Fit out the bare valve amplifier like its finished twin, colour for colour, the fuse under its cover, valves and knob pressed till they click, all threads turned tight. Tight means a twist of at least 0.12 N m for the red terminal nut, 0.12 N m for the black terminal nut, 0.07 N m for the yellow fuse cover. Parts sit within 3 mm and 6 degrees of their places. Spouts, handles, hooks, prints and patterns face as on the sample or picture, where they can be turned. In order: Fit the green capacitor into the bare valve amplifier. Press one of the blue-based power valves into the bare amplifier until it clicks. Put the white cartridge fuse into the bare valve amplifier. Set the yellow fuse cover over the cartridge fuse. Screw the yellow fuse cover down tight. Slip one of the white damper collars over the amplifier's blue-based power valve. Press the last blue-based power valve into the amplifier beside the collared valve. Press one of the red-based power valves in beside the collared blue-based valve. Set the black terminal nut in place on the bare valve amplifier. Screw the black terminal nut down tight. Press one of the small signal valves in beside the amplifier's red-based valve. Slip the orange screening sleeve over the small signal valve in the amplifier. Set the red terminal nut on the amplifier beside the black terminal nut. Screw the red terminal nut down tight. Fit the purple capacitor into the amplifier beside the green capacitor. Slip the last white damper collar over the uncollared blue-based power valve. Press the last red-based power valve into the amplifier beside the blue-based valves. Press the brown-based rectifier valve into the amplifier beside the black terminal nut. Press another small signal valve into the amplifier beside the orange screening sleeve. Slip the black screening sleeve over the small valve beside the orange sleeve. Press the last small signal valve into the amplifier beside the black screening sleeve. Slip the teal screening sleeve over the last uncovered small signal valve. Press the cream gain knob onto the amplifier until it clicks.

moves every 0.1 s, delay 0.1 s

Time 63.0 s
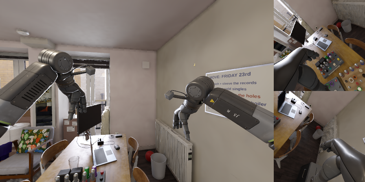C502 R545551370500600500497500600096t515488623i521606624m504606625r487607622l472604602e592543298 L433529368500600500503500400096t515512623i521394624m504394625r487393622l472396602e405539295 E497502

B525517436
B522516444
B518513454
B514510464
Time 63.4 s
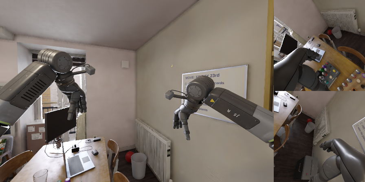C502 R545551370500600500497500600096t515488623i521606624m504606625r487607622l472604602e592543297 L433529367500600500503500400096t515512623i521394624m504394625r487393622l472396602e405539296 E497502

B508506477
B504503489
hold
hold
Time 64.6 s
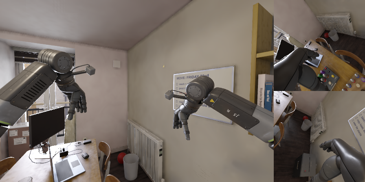C502 R545550370500600500497500600096t515488623i521606624m504606625r487607622l472604602e592543297 L433529368500600500503500400096t515512623i521394624m504394625r487393622l472396602e405539300 E497502

E540535
E574564
E607593
E632613
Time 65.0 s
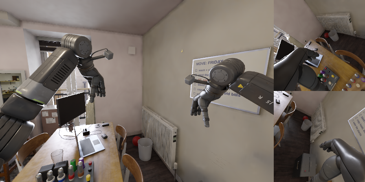C511 R570547357500600500516500599096t515488623i521606624m504606625r487607622l472604602e603539276 L460525375500600500484500401096t515512623i521394624m504394625r487393622l472396602e420535314 E507511

E643623
R499499499 E642622
L499499499 E627610
E600586
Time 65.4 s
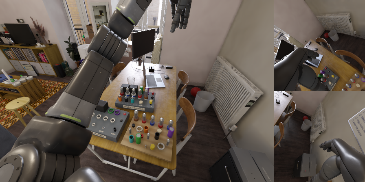C540 R629536293500600500568500573096t515488623i521606624m504606625r487607622l472604602e611528207 L547514370500600500432500426096t515512623i521394624m504394625r487393622l472396602e480524340 E541540

E564555
hold
hold
hold
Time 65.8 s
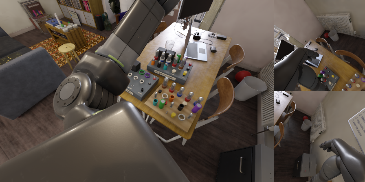C554 R641531256500600500585500552096t515488623i521606624m504606625r487607622l472604602e601523178 L584509352500600500415500448096t515512623i521394624m504394625r487393622l472396602e511519342 E557554

hold
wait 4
Li501500500m501500500r500516501l500505502
Li502500500r500543492l502529507
Li502500500m502500500r502561465l506557491
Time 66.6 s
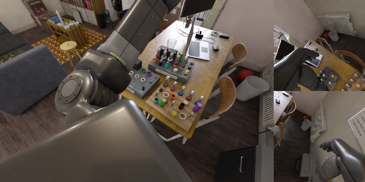C554 R641531254500600500586500551096t515488623i521606624m504606625r487607622l472604602e600523177 L585509351500600500414500449096t515512623i521394624m504394625r488398622l472397603e512519342 E558554

Lr503546448l507557463
Ll504531455
Ll500507469
Ll500500490
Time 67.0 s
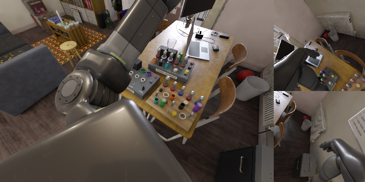C554 R641531254500600500586500551096t515488623i521606624m504606625r487607622l472604602e600523177 L585509351500600500414500449096t515512623i523394624m506394625r490460574l479462573e512519342 E558554

Lr500499496l501499495
L499500499
L500503500r500500498l500500498
L502509500500501500500r500500499
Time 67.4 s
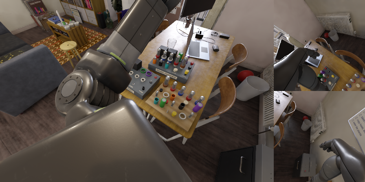C554 R641531254500600500586500551096t515488623i521606624m504606625r487607622l472604602e600523177 L585509351500600500414500449096t515512623i523394624m506394625r490460567l479461560e512519342 E558554

L504515501500502501500
L505522502499502501500e506518505
L507528502499502501500l500499500e506524506
L507534502499502501500e505529508
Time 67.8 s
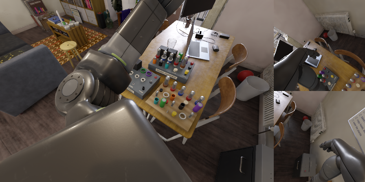C554 R641531254500600500586500551096t515488623i521606624m504606625r487607622l472604602e601523177 L587515351499600500413499450096t515512623i523394624m506394625r490460566l478462560e513523343 E558554

L507538502499503501500e505532508
L506542502498503501500e503536508
L505548502498503501500e502539508
L503551501498503501500e499543508
